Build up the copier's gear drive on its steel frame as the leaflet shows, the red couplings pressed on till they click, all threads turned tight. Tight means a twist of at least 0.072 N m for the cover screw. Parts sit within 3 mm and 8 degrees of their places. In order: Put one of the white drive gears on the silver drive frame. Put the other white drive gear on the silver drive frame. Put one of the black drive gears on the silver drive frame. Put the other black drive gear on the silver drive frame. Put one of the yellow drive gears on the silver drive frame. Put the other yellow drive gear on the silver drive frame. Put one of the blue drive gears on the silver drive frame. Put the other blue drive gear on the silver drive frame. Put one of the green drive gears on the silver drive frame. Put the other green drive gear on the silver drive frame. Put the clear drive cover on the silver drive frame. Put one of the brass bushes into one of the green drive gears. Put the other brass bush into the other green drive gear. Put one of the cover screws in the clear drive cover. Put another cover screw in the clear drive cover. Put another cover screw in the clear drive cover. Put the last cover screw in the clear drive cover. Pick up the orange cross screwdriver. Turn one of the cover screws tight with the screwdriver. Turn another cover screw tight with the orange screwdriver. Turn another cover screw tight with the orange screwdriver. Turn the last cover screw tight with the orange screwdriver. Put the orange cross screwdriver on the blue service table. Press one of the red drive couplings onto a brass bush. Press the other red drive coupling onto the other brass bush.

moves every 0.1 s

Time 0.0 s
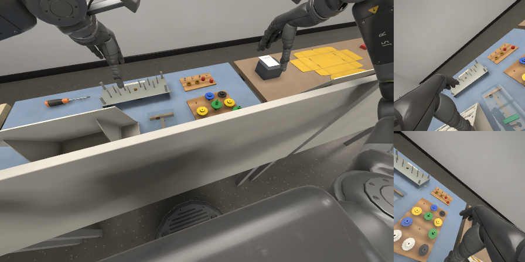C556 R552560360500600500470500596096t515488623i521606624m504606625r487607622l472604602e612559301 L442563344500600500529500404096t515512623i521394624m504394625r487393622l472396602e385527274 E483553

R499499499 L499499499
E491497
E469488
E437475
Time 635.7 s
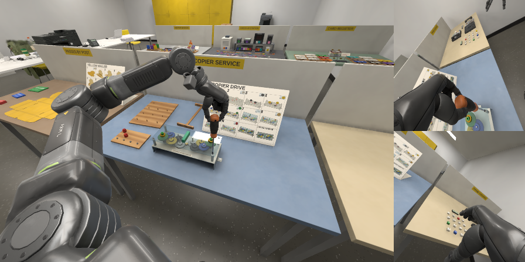C540 R636593247524591535551458575096t515488623i521606624m504606625r487607622l472604602e591586141 L510577359500600500400500503012t516475624i516440625m507455562r489457556l478458551e415551339 E537538

L501501500500540499500e518503509
L500501500500520499500
hold
hold
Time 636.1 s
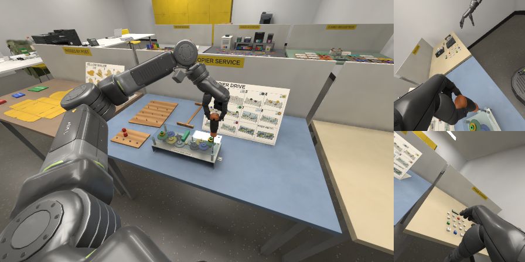C540 R636592246524591535551458575096t515488623i521606624m504606625r487607622l472604602e590586141 L510576359501600500405501530012t516474624i516440625m507455562r489457556l478458551e419551341 E537538

hold
L500499501500497501500
L500498501500495501500
L500498501500490500500
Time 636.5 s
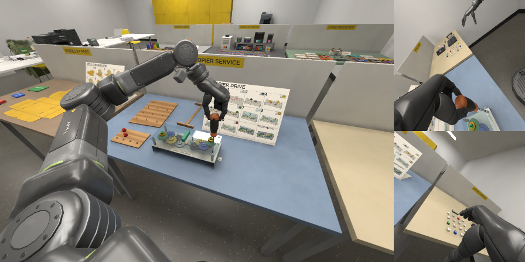C540 R636592246524591535551458575096t515488623i521606624m504606625r487607622l472604602e591586141 L510576359500600500403500525012t516475624i516440625m507455562r489457556l478458551e419551341 E537538

L500498501500484500500
L499498501500474500500
L499498500500465500500
L499499500500457500500e487493492
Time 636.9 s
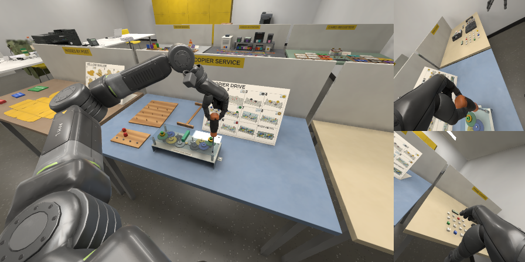C540 R636592246524591535551458575096t515488623i521606624m504606625r487607622l472604602e591586141 L510576359500600500401500485012t516474624i516440625m507455562r489457556l478458551e415550339 E537538

L499500501500451501500
L499501501500447500500
L500501501500446500500
L500501501499445500500e525486510
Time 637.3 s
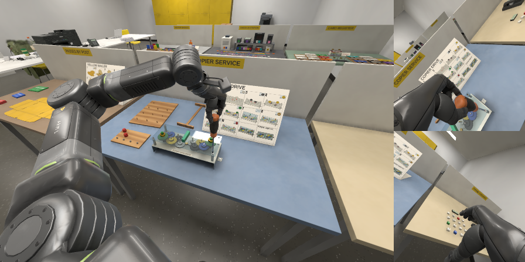C540 R636593246524591535551458575096t515488623i521606624m504606625r487607622l472604602e591586141 L510576359500600500437500423012t516474624i516440625m507455562r489457556l478458551e416547339 E537538

L500502501499442500500
L499502501500457501500
L500503501500501501500
L500503501499539501500
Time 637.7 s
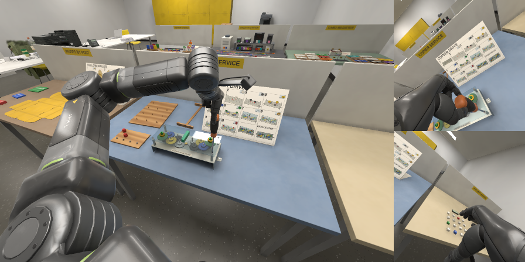C540 R635593246524591535551458575096t515488623i521606624m504606625r487607622l472604602e590586141 L509576360501600501463501407012t516474624i516440625m507455562r489457556l478458551e423544342 E537538

L498503501499555501500e466514487
L498502500499557500500
L500502500499555500500
L502502501499554500500
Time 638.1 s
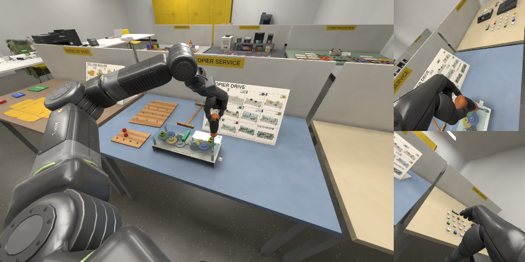C540 R636592246524591535551457575096t515488623i521606624m504606625r487607622l472604602e591586141 L510576359500600500408500460012t516475624i516440625m507455562r489457556l478458551e414548338 E537538

L502503501499554500500
L501502500499554499500e515504508
L500501500499547499500
L500499500
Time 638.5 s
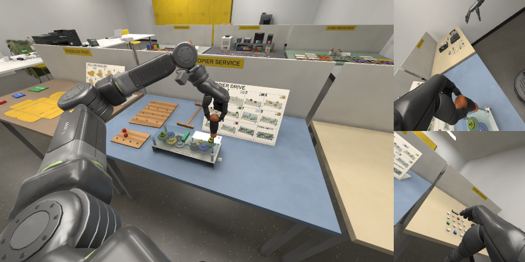C540 R636593246524591535551458575096t515488623i521606624m504606625r487607622l472604602e591586141 L510577359500600500403500525012t516475624i516440625m507455562r489457556l478458551e418551341 E537538

L500498500499504499500
L500498500500491500500
L499498501500482500500
L499498501500471500500t500489498
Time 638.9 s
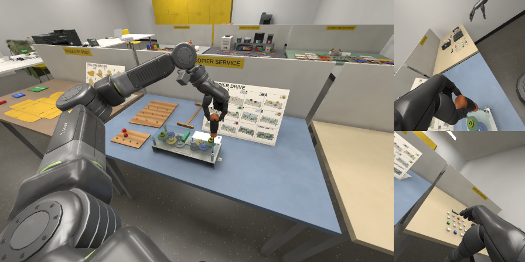C540 R636593246524591535551458575096t515488623i521606624m504606625r487607622l472604602e591586141 L510576359500600500400500509012t516475624i516440625m507455562r489457556l478458551e417551340 E537538

L499499501500462500500
L500500501500454500500
L500500501500450500500e495490496
L499501501500447500500
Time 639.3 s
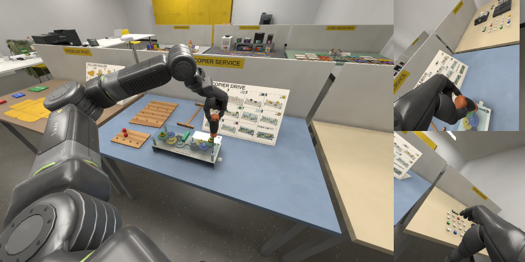C540 R636593246524591535551458575096t515488623i521606624m504606625r487607622l472604602e591586141 L510576359500600500415500447012t515475624i516440625m507455562r489457556l478458551e413548338 E537538

L499501501500445500500
L500501501500443500500
L500502501499441501500e540482514
L500502501500468501500
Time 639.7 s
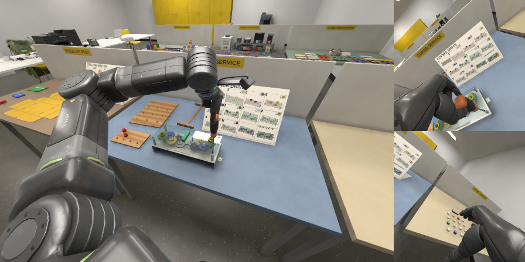C540 R636593246524591535551458575096t515488623i521606624m504606625r487607622l472604602e591586141 L509576359501600500476500403012t515475624i516440625m507455562r489457556l478458551e423542342 E537538

L501502501500514501500
L499502501499547501500
L498502501499556500500
L499502500499557500500
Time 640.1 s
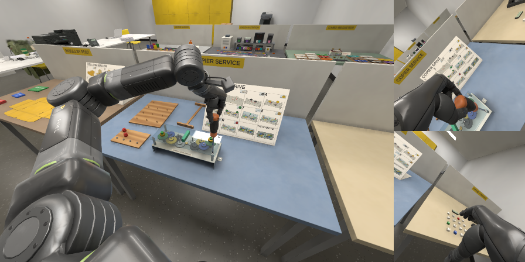C540 R636592246524591535551457575096t515488623i521606624m504606625r487607622l472604602e591586141 L510576359500600500426500432012t515475624i516440625m507455562r489457556l478458551e416546339 E537538

L501502500499555500500e487509494
L502502500499555499500
L501502501499554499500
L501502500499554499500e521511511
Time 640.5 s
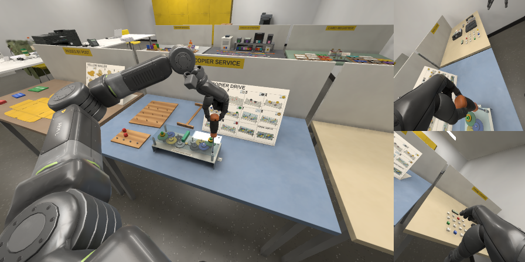C540 R636593246524591535551458575096t515488623i521606624m504606625r487607622l472604602e591586141 L510576359499600501400499501012t515475625i516440625m507455562r489457556l478458551e415549339 E537538

L500500500499541499500
L500499501499519499500
L500498501500499499500
L500498500500489500500
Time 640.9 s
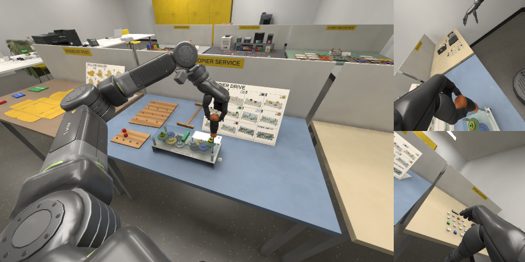C540 R636593246524591535551458575096t515488623i521606624m504606625r487607622l472604602e590586141 L510576359500600500402500522012t515474624i516440625m507455562r489457556l478458551e419551341 E537538

L499498500500479500500
L499499501499469500500
L500499501500459500500
L500500501500452500500
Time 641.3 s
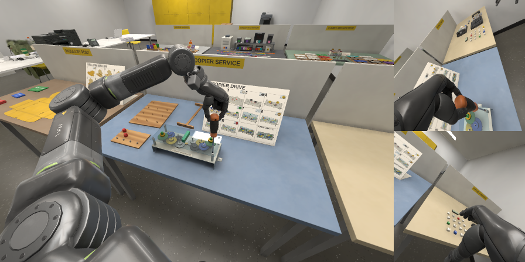C540 R636593246524591535551458575096t515488623i521606624m504606625r487607622l472604602e591586141 L510576359500600500403500476012t515474624i516440625m507455562r489457556l478458551e414551339 E537538

L500500501500449500500t503489498
L499501501500446500500
L499501501500445500500e521487508
L499502501500442500500
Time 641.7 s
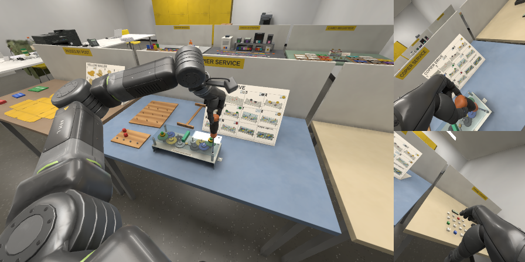C540 R636593246524591535551458575096t515488623i521606624m504606625r487607622l472604602e591586141 L509576359500600500446500416012t516474625i516440625m507455562r489457556l478458551e417547340 E537538

L499502502500444500500e538480512
L501502501500481501500
L501502501499527501500t501490498
L499502501499552501500
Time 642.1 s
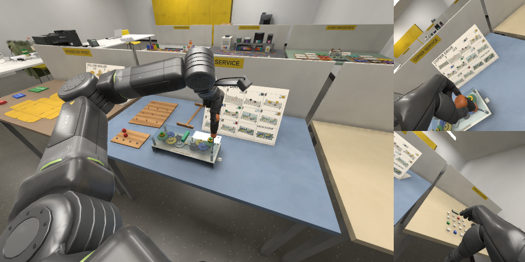C540 R636593246524591535551458575096t515488623i521606624m504606625r487607622l472604602e590586141 L509576359500600500452500412012t517474625i516440625m507455562r489457556l478458551e421544342 E537538

L498502501499557500500
L499502500499556500500
L501502500499555499500t500489497
L502502500500554499500
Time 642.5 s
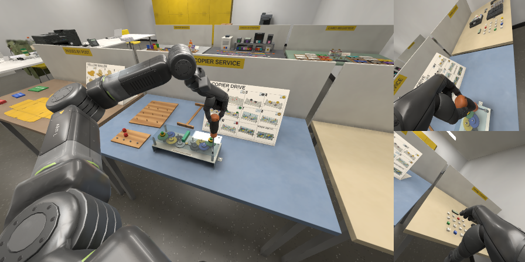C540 R636593246524591535551458575096t515488623i521606624m504606625r487607622l472604602e591586141 L510576359500600500405500470012t517474625i516440625m507455562r489457556l478458551e414550339 E537538

L501502500500554499500
L501502500499552499500
L501502500499535499500e517500508
L501502501499517500500
